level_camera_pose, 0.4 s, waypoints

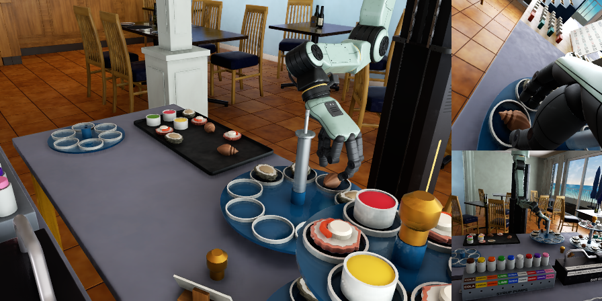R 264 418 807, -1 100 -1, 51 0 -86, 50, tips 19 20 149, 31 89 150, 8 90 150, -13 51 73. Base. Camera 517, 1 43 90, 100 -1 0
R566604452499600499551500414050t500500500i500500500m500500500r500500500 B500500500

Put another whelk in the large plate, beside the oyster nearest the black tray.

R559598460500600500507500400053i500503500m500502500r500498507
